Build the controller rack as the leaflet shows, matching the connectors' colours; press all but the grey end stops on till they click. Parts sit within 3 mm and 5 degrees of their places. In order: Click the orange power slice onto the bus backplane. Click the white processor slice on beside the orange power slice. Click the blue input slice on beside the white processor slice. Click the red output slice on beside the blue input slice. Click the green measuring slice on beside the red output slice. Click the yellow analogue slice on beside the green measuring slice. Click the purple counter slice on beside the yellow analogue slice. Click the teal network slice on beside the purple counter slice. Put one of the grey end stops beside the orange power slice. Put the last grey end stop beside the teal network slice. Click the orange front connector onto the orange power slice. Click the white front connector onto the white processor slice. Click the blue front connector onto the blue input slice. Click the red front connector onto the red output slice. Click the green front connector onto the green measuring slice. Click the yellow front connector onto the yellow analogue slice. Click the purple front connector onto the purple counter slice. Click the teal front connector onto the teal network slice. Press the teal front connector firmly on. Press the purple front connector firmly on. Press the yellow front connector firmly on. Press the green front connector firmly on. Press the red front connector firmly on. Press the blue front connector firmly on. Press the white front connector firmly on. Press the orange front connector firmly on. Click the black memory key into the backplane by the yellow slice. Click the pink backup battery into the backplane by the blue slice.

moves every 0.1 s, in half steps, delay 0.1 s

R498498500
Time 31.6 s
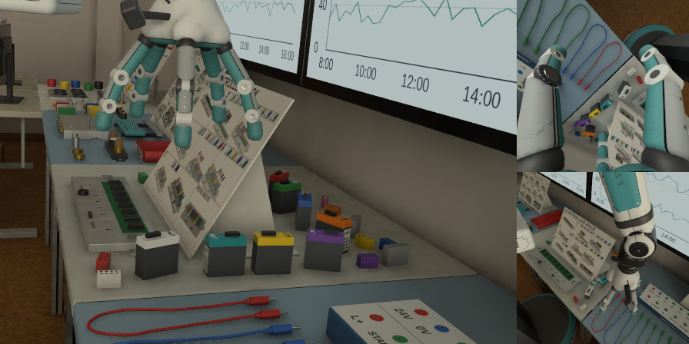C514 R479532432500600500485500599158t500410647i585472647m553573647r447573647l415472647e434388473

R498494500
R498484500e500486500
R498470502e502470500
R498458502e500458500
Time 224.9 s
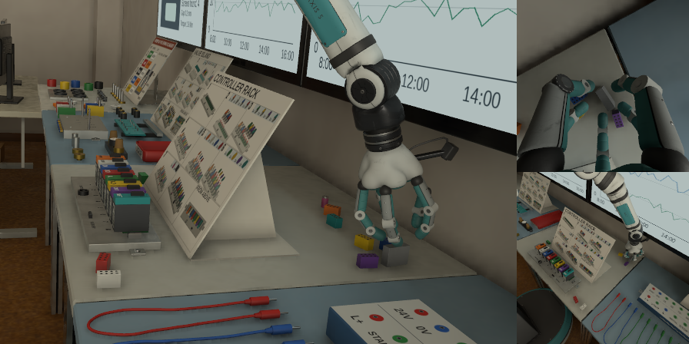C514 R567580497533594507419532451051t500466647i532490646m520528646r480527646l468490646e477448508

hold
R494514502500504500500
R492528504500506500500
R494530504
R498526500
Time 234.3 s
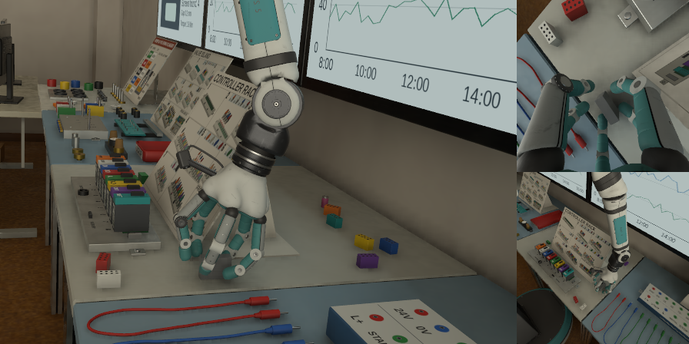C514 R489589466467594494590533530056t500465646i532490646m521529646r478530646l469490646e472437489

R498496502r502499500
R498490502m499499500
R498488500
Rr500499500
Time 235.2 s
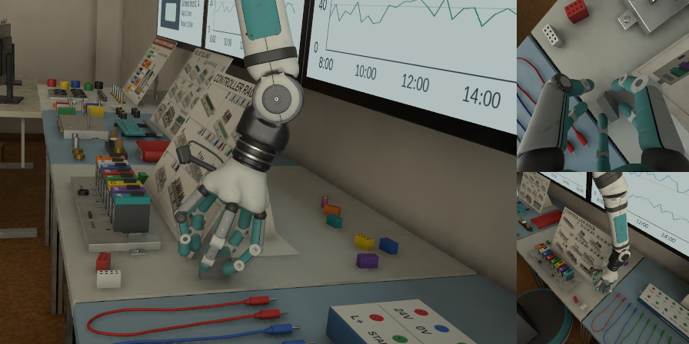C514 R489586466467594494590533530054t500465647i533489646m521529646r479528646l467489646e472434488

R500456494504486496500t500492500i508497500m505507500r495507500l491497500
R504464486508470494500t500490500i510497500m507509500r493509500l489497500
R506474480512454490500t500489500i511497500m507510500r493509500l489497500
R506482478516442486500t500488500i512497500m507510500r493510500l489496500
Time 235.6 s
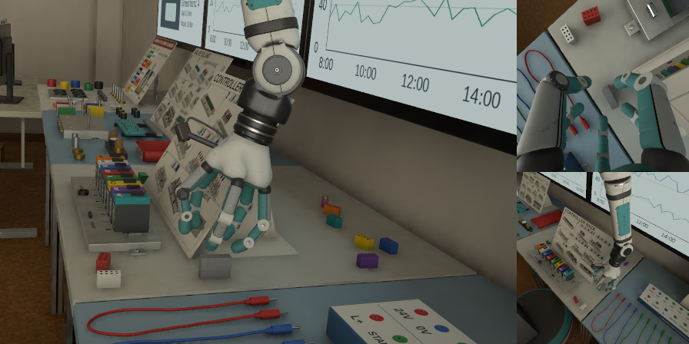C514 R490577465471595493586529542069t500457647i540487646m525534647r475534646l459487647e472424487

R506486480518434484500t500488500i512496500m507510500r493510500l489496500
R504492484516432484500t500489500i511496500m507509500r493510500l489496500
R504494488514432484500
R504496488512434484500
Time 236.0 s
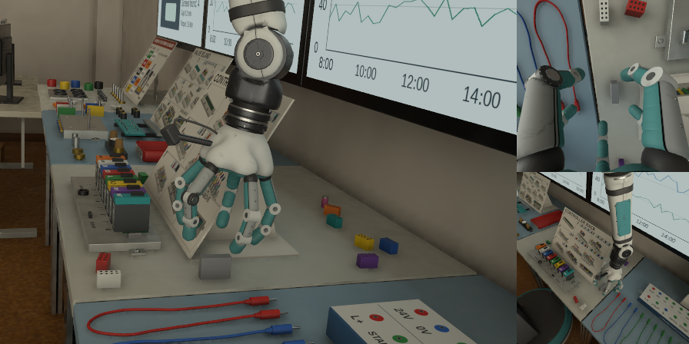C514 R492575460485599495559513580097t500443647i554483647m533546647r467546646l447482647e469418483

R504498492508436486500r499501500
R504500492504436486500i501500500
R502502494502434486500
R502508494498440488500
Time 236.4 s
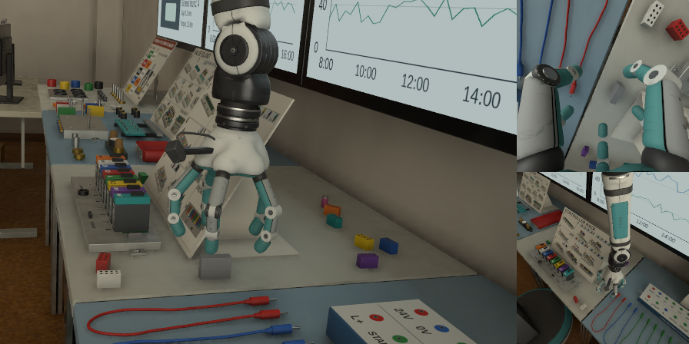C514 R494575458497600498514503599105t500439647i557481646m536549647r464549646l443481647e466417479

R502512496496450492500
R500516498496464496500
R498518500498476496500
R498512500498488498500
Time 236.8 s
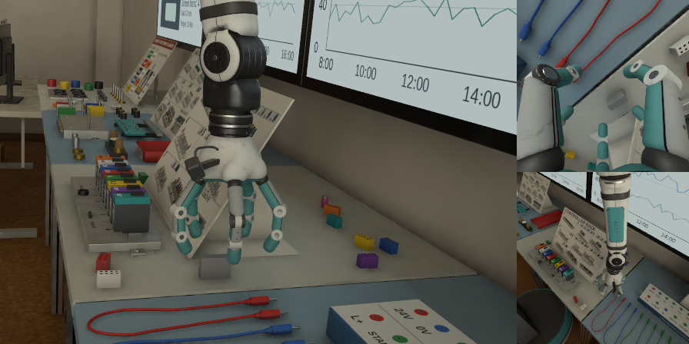C514 R495578457504600496476505597105t500439647i558481646m536549647r464549646l442481647e465418478

hold
hold
hold
R498498502
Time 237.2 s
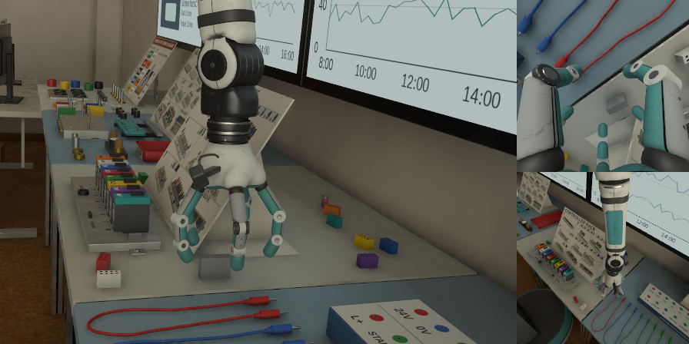C514 R496579457505600496471506596105t500439647i558481646m536549647r464549646l442481647e465420477

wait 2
R496514504
R494528506t500502500i499500500m499499500r501499500l501501500
R494532504t500503500i495502500m497496500r503496500l505502500
R498526500t500501500i499500500m499499500r501499500l501501500
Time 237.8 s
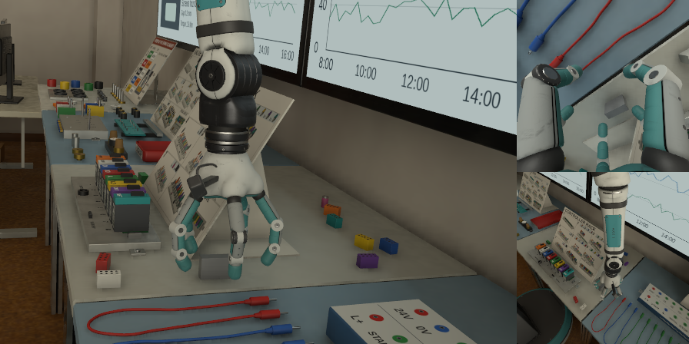C514 R495584457505600496471505596104t500440647i557481646m535548647r465549646l443481647e466423477

R498518502t500501500i499500500m499499500r501499500l501500500
R498510502t500505500i494502500m496495500r504495500l506502500
Rt500501500i499500500m499499500r501499500l501500500
Rt500503500i496501500m498497500r502496500l504501500
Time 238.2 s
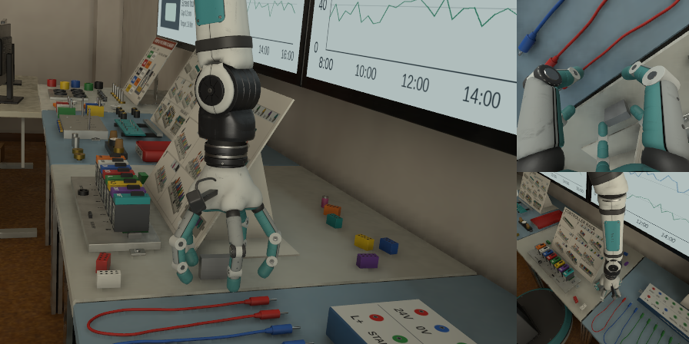C514 R495588457505600496471505596096t500443647i553483647m533545647r467545646l447483647e466428477

Rr501499500l501500500
Rt500505500i495502500m497496500r503496500l505502500
Rt500508500i493503500m497496500r503496500l507502500
Rt500510500i495502500m497496500r503496500l505502500
Rt500505500i495502500m497496500r503496500l505502500
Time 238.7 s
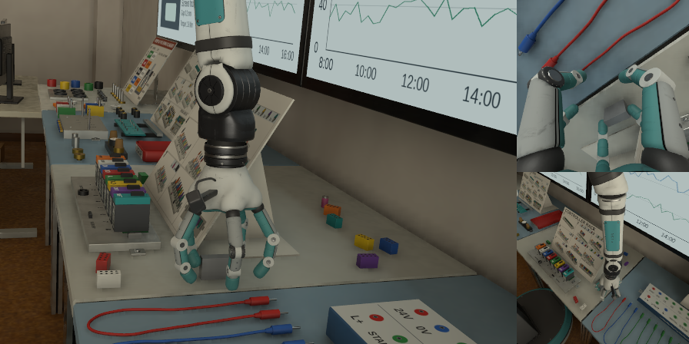C514 R495588457505600496471505596086t500450647i548485647m530541647r470541647l452484647e466428477

Rt500501500i499500500m499499500r501499500l501500500
Rt500502499i495502499m496496499r504496499l505502499
Rt500507498i490503498m493492498r507492498l510503498
Rt500511497i485505496m489487496r510487496l515505496
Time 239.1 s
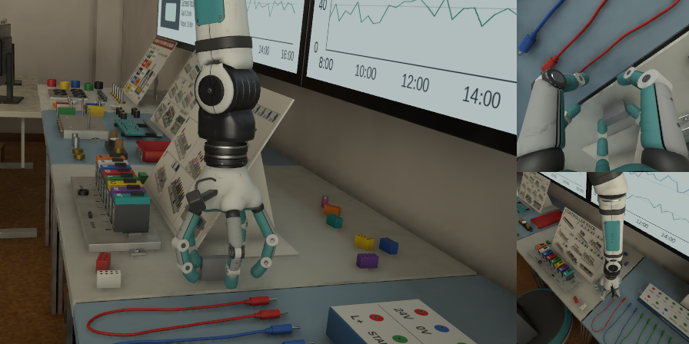C514 R495588457505600496471506596080t500454646i544486646m530539647r470539646l456486646e466428477

Rt500508498
Rt500496502i505498502m497502501r503502501l495498502
R498492500t500493502m499505502r502505502
R498484500m499506502r502506502
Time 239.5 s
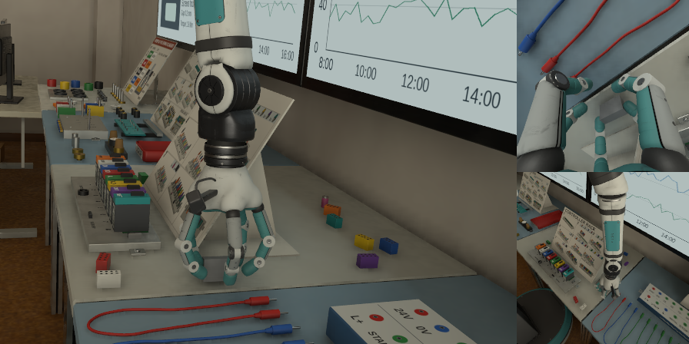C514 R495587457505600496471505596069t500460646i535489645m529532646r471532646l464488645e466428477

R496474502m496504501r504504501
R496468502m495503500r505503500
R498478502m494502500r506502500
Rm494501499
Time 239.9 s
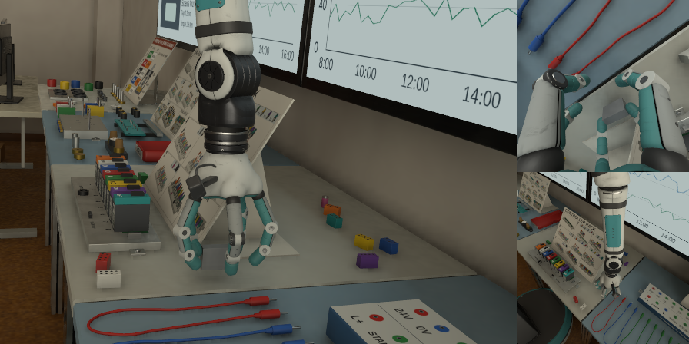C514 R495582457506600496471506596077t500456646i542486647m529538648r471538647l458486647e466423477

Rm493500499r506500500
R498498500m493499499r507499499
R496494502r508498499
R488482508m492497498
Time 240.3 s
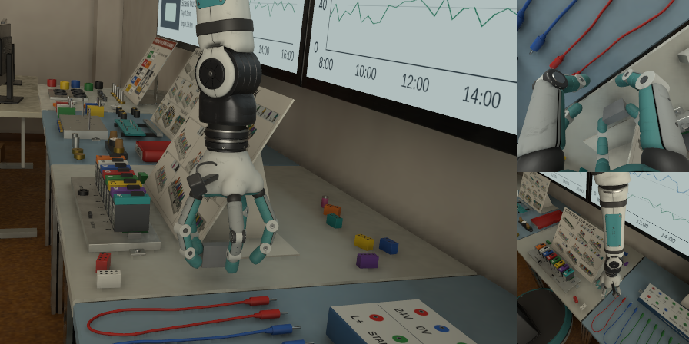C514 R495582457505600496471506596078t500455646i542486647m529539648r471539648l458486647e466423477

R476468518502502500500r509497498
R450464537504506502500m491496498r509497498
R423470557504508504500m491497498r510496498
R411480567504504506500m490497498r510497498
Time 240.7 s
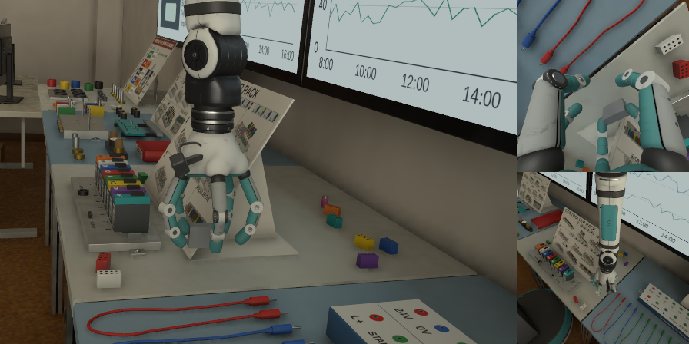C514 R487576463504600497474504597077t500455646i542486647m529538647r471538647l458486647e465416478

R411490565504498506500r510497498
R431498549504494504500m489497498
R456500533504492500500r511496498
R468500526504492500500m488496498
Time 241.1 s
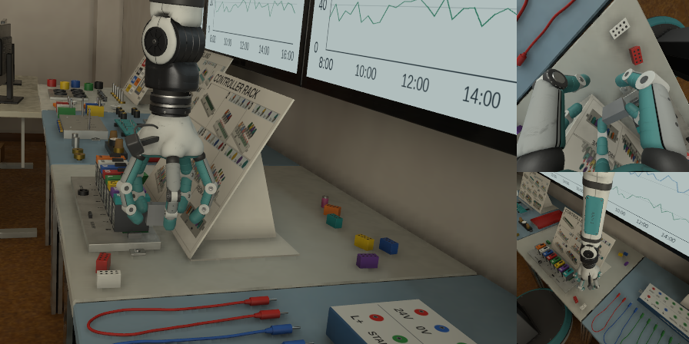C514 R471574475501600500472501596076t500455646i542486647m529537647r471537647l458486647e465410479

R464506528506492500500r512496498
R454514533508492498500
R460522529506496498500m487496498r513497497
R474524520
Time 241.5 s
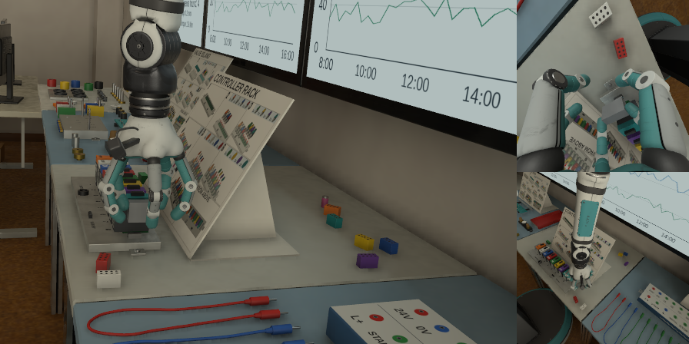C514 R462577482502600504467497594075t500455646i542486647m528536647r472536647l458486647e464412477

R486518510502500500500r514497497
R494508504m486497497
hold
Rm485497497r514498497
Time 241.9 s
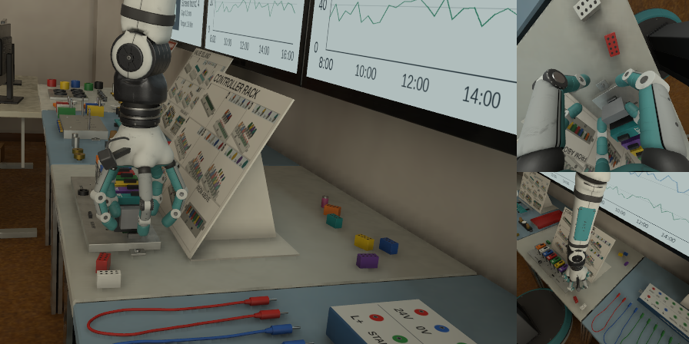C514 R460580484502600506466495594075t500455646i542486647m529536647r472536646l458486647e464416476

Rr515498497
Rm484497497
Rr516498497
hold
Rm483497497
R500502504498500498500r517498497
R500506504494500498500
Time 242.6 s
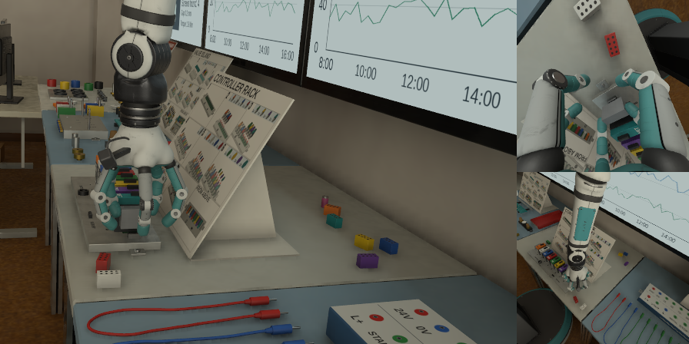C514 R460580484502600505466496594074t500455646i542486647m528536647r472536646l458486647e464416476

R498506504494500500500m482497496
R498506502496500500500r518498497
R498506500m481497496
R498508500
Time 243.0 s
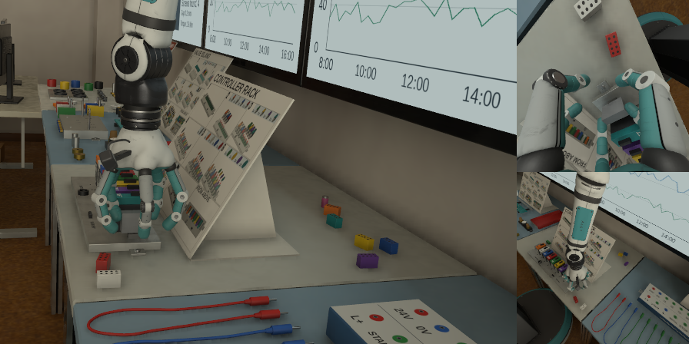C514 R460582484502600502466499594075t500455646i542486647m528536647r472536647l458486647e465418478

R498506500m481498496r519497497
R498504502m480498496
Rr520497496
hold
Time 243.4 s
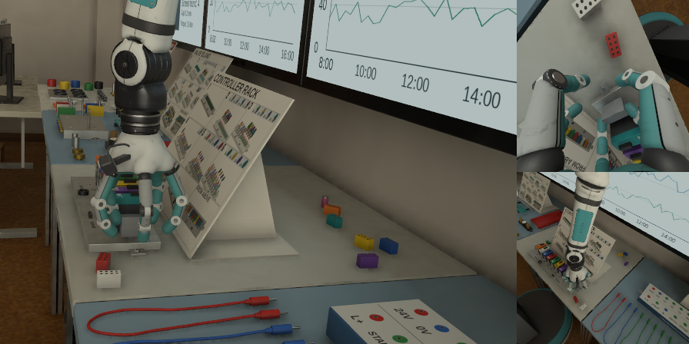C514 R460584484502600502467499594075t500455646i542486647m528536647r472536647l458486647e466419478

Rr521497496
Rm479497496
Rr521497496
Rm479497495r522497495
Rm478497495
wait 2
R498500500m477497495r523497495
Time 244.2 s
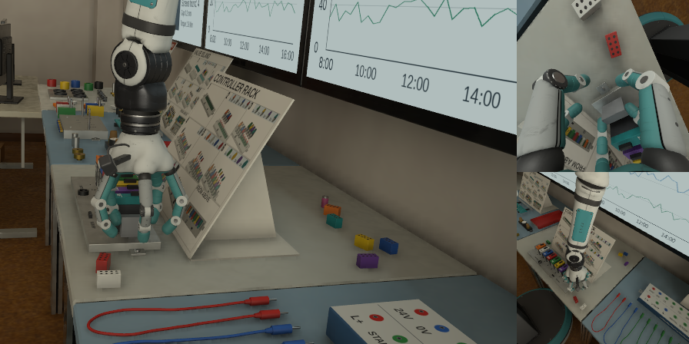C514 R460584484502600502467499594075t500455646i542486647m528536647r472536647l458486647e466420478

R498504500m477497494r523497494
R498506500
R498504502r524497494
R498502502m476497494r524497494
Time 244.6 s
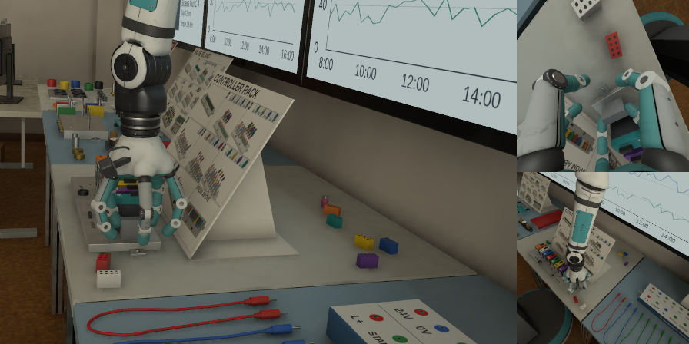C514 R460585484502600502467499594075t500455646i542486647m528536647r472536647l458486647e466420478

R498502500
R498500500r524497494
Rm475497494r525497494
R498498502
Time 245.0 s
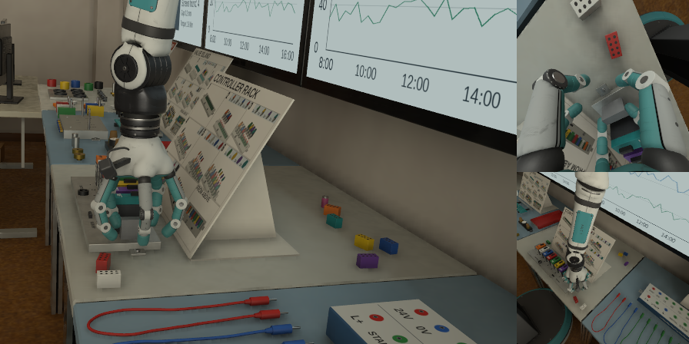C514 R460585484502600502467499594075t500455646i542486647m528536647r472536647l458486647e466421478

hold
Rr526497494
Rm474497494
Ri501500500l499500500
R500498498t500498501i503499500m475499494r525499494l498499500
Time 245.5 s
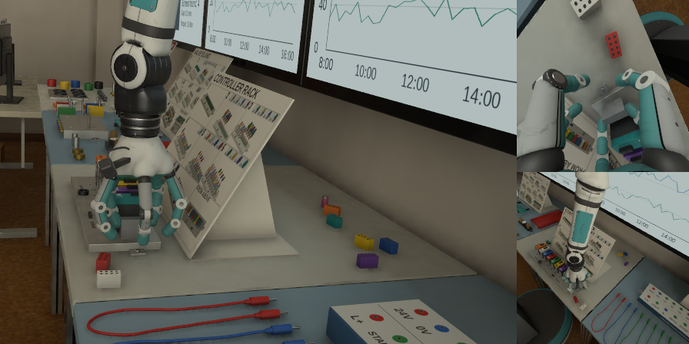C514 R460585484502600502466499594075t500455646i542486647m528536647r472536647l458486647e466421478

R500498496t500499501i501500500m474498494r526498494l499500500
R500498494t500496500i504499500m476501494r524501494l496499500
R500498494t500500499i499500500m475498494r526499494l500500499
R500500494t500497500i503499500m477500494r524501494l497499500
